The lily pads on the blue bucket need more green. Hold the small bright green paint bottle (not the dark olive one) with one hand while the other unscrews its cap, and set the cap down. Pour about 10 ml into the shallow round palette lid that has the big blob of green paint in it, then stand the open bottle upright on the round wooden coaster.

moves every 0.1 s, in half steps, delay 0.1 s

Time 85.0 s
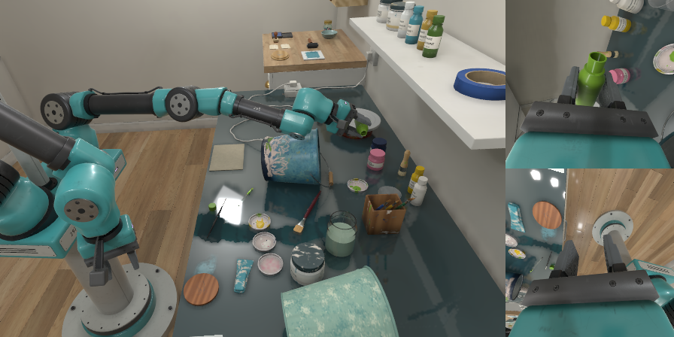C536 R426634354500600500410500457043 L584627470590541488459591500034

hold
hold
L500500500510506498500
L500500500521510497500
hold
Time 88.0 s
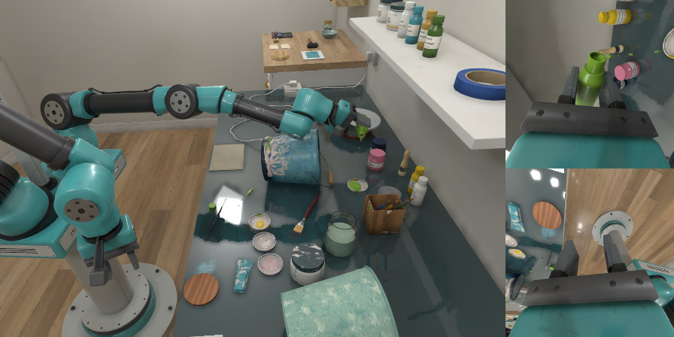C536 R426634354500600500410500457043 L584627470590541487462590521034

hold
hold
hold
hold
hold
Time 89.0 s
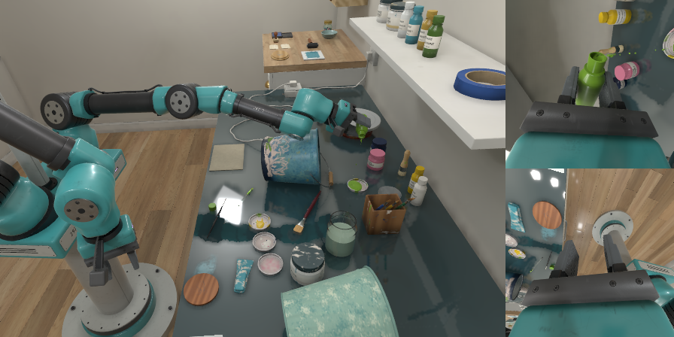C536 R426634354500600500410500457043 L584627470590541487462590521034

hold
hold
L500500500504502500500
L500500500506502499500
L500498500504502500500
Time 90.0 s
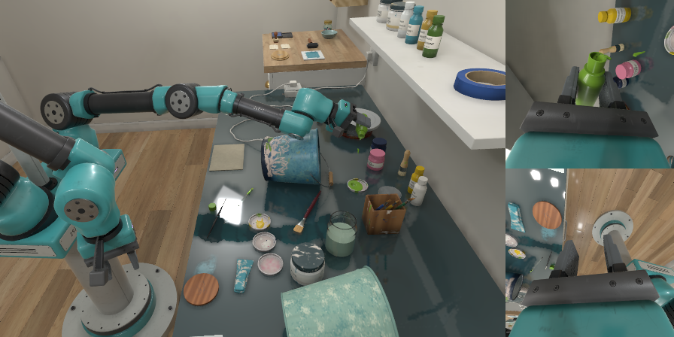C536 R426634354500600500410500457043 L584627470590541487463590525034

hold
hold
hold
hold
hold
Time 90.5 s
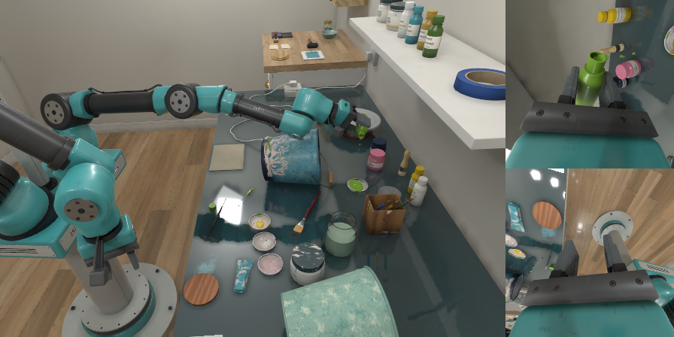C536 R426634354500600500410500457043 L584627470590541487463590525034

hold
hold
hold
hold
hold
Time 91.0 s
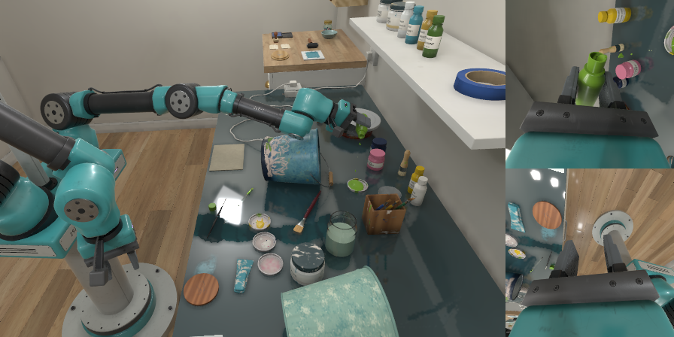C536 R426634354500600500410500457043 L584627470590541487463590525034

hold
hold
hold
L500500500487494501500
L500500500473488504500
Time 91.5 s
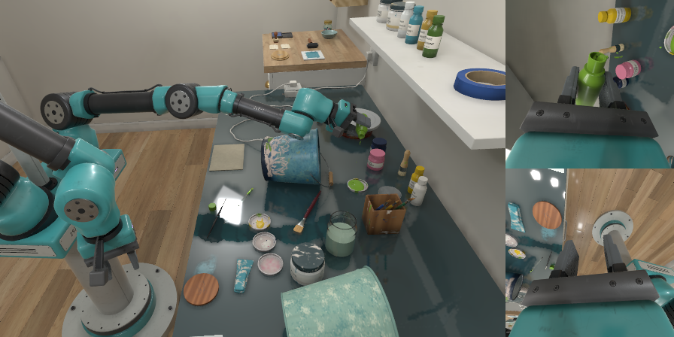C536 R426634354500600500410500457043 L584627470590541487463590523034

L500500500467484504500
L500500500467484504500
L502502499469486504500
L500500500469486504500
L500500500467484504500
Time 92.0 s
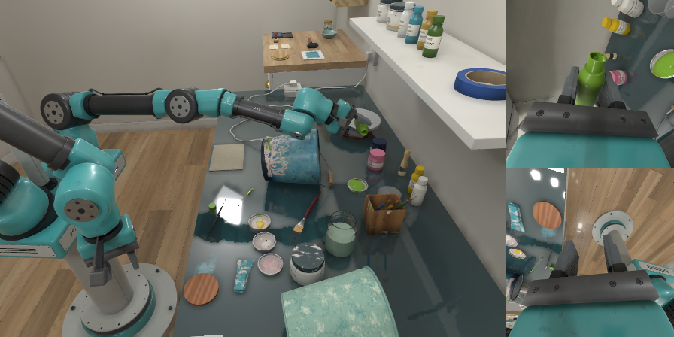C536 R426634354500600500410500457043 L584627470590541487458590490034

L500500500469484504500
L500500500481490502500
L500500500
hold
hold
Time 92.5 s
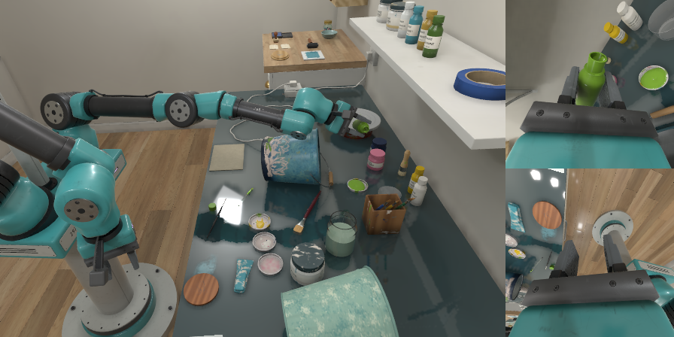C536 R426634354500600500410500457043 L584627470591541488458586470034

hold
hold
hold
hold
hold
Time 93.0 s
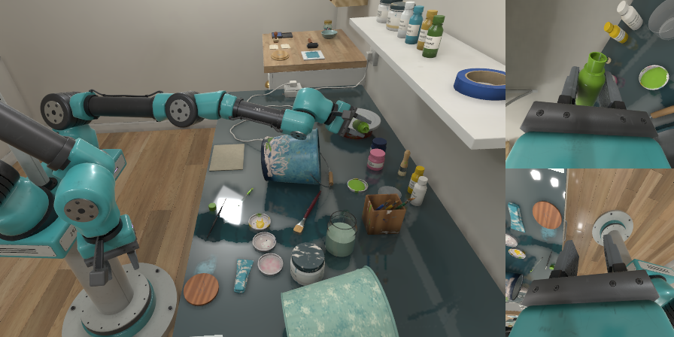C536 R426634354500600500410500457043 L584627470591541488458586470034

L499496498498502501500
L492484484495506504500
L481472465491512509500
L466474445487516515500
L453480433487518519500
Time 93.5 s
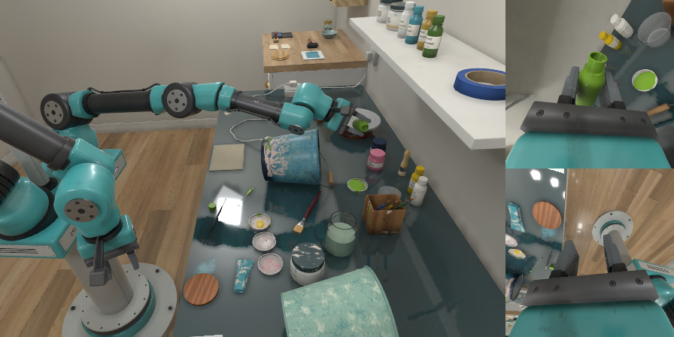C536 R426634354500600500410500457043 L581623465588544481452582469034

L443496425486520522500
L436510424486522522500
L432520426488522521500
L430524425488522521500
L429530429490520520500
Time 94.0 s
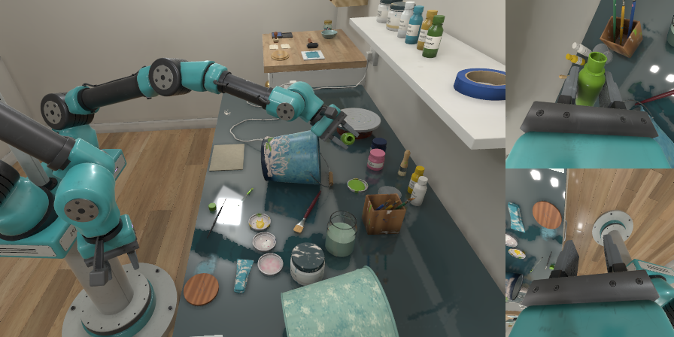C536 R426634354500600500410500457043 L565625445573555459432568471034

L428532430489520518500
L428532435489518518500
L427532437489518518500
L426532435488520517500
L424532436488520517500
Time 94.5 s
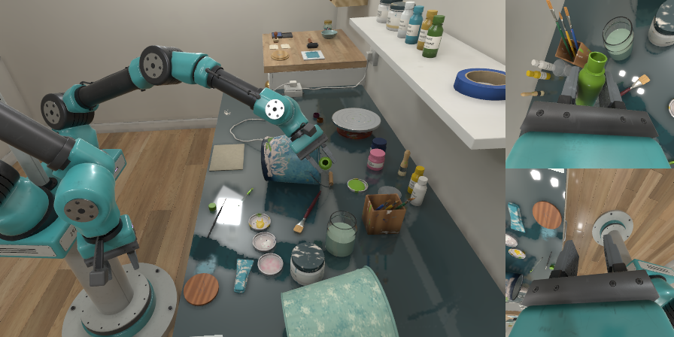C536 R426634354500600500410500457043 L545633427554560441418552478034

L426530440488518517500
L424528441488518517500
L421528440487516515500
L419526441487516515500
L420524442484516514500
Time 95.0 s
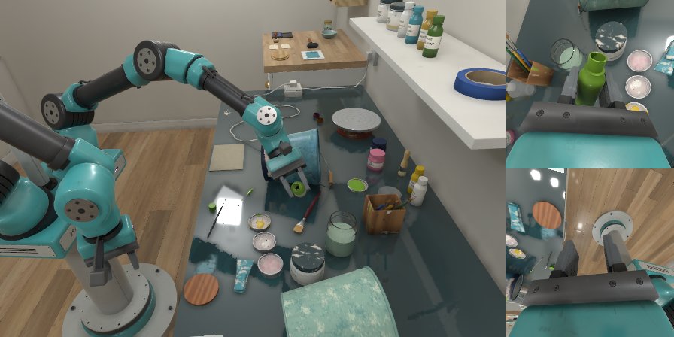C536 R426634354500600500410500457043 L524641410535559427408538486034

L421522444484516514500
L419520445484516514500
L417520444483514515500
L419518445480512514500
L417516444479512512500
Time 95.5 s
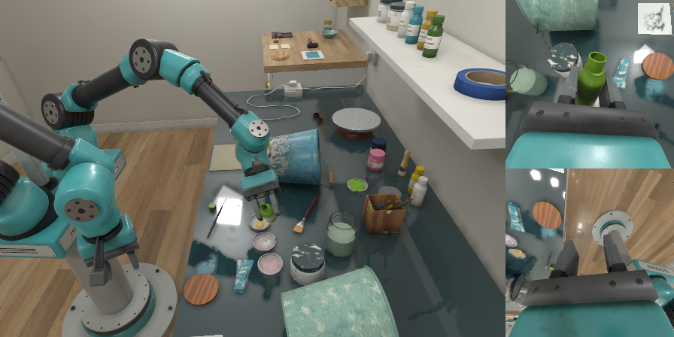C536 R426634354500600500410500457043 L502646395518550415403525494034

L416514447479512512500
L418512448477510513500
L417512446475506514500
L415512445473504513500
L418516448472498511500
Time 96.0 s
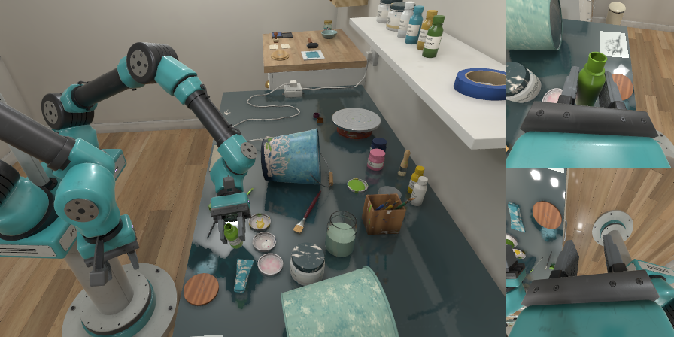C536 R426634354500600500410500457043 L479648380507532406401513497034

L423522448470494512500
L431530453470488512500
L442542461474484510500
L462548476481484507500
L479548488488488503500
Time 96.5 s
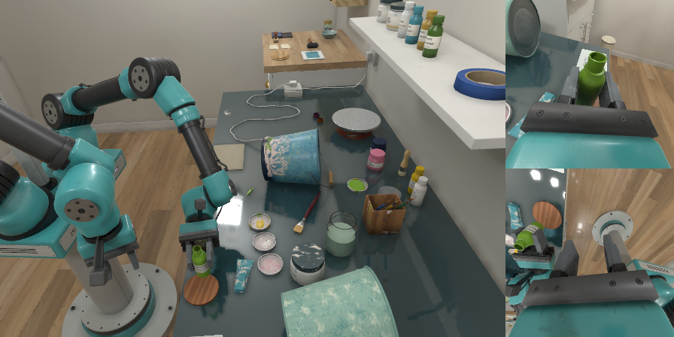C536 R426634354500600500410500457043 L461656367514509401401502486034

L492532497
L496516500498498501500
L500502500
hold
hold
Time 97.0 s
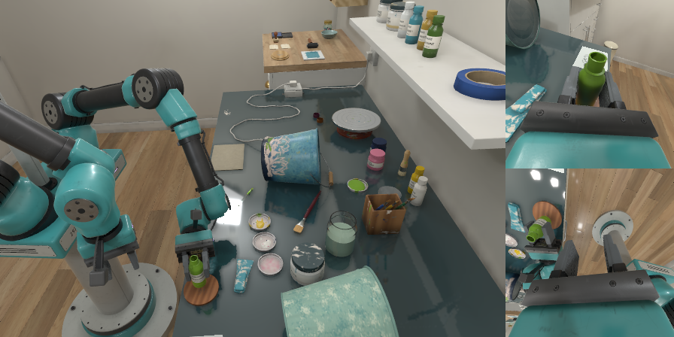C536 R426634354500600500410500457043 L459661367519505402402500481034

hold
hold
L497500499
hold
hold
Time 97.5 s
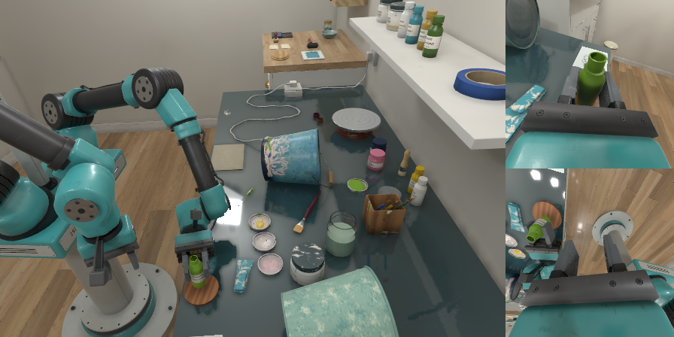C536 R426634354500600500410500457043 L459661367518505402402500481034

hold
hold
hold
hold
hold
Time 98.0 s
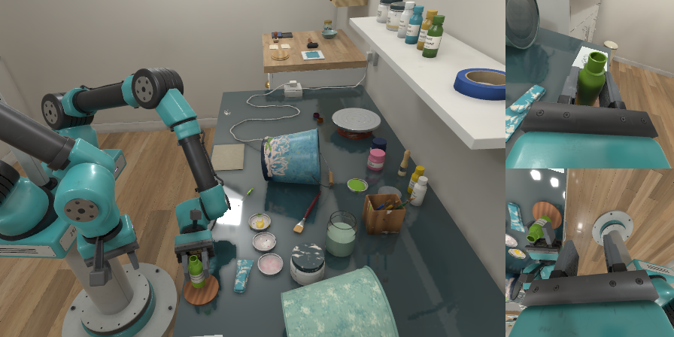C536 R426634354500600500410500457043 L459661367518505402402500481034

L501514497
L500526496
L500526496
L499516498
L500508500
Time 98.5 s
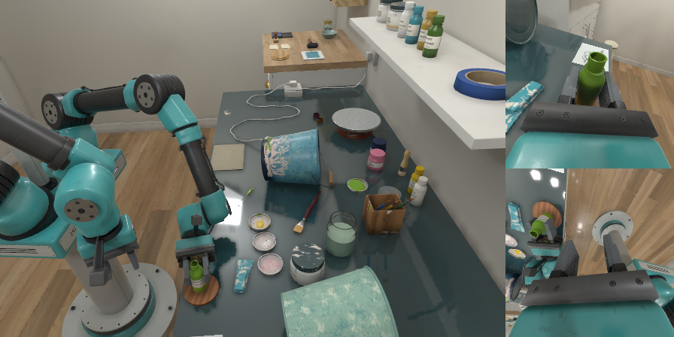C536 R426634354500600500410500457043 L459666366518505402402500482034

hold
hold
L500504500500500500534
hold
hold
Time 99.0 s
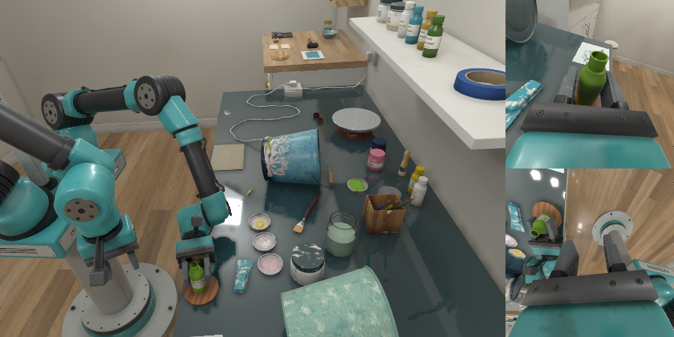C536 R426634354500600500410500457043 L459667366518505402402500482045

hold
hold
hold
L499500503
L496496520
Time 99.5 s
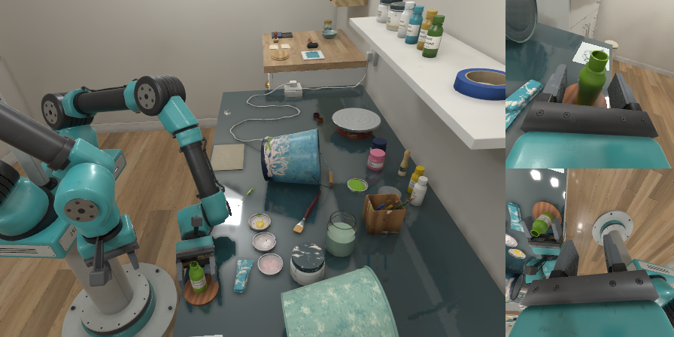C536 R426634354500600500410500457043 L459667366518505402402500482068

L492490539
L489484558
L488478565
L488460565
L487444561
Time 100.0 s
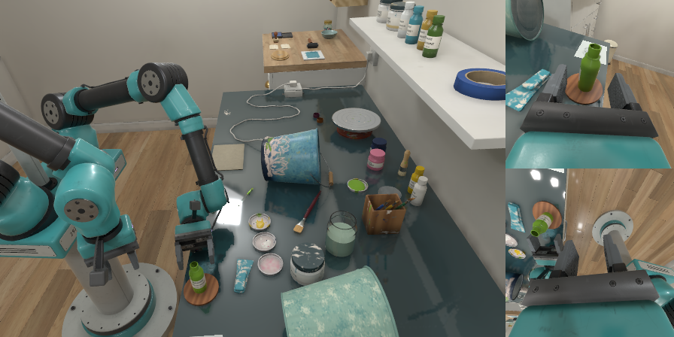C536 R426634354500600500410500457043 L457662379519505402402500481068

L490434553
L492434544
L492442535
L495454527
L499474516
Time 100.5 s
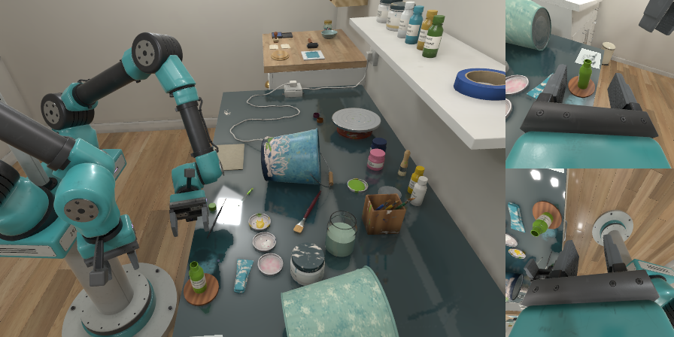C536 R426634354500600500410500457043 L454646391519505402402500481068

hold
hold
hold
hold
hold
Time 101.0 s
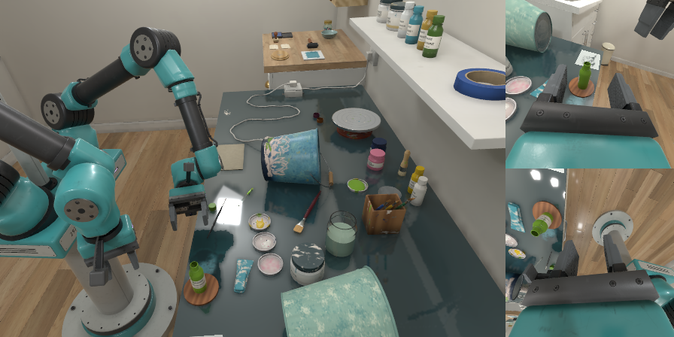C536 R426634354500600500410500457043 L454644393518505402402500481068

hold
hold
hold
hold
hold
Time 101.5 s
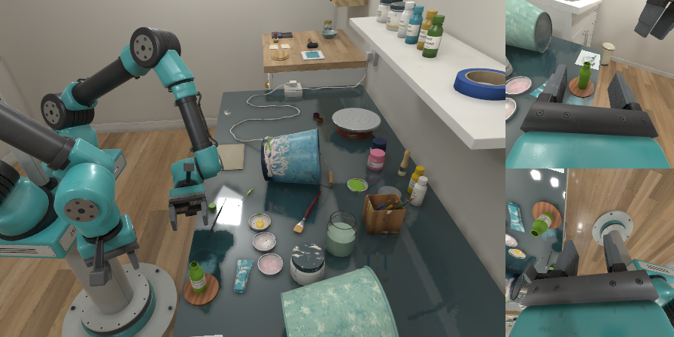C536 R426634354500600500410500457043 L454644393518505402402500482068

hold
hold
hold
hold
hold
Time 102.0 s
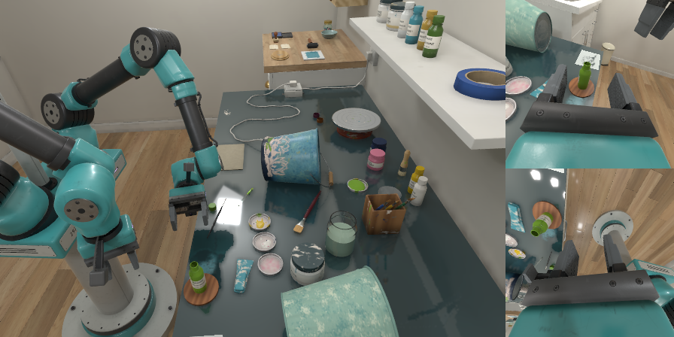C536 R426634354500600500410500457043 L454644393518505402402500482068

done
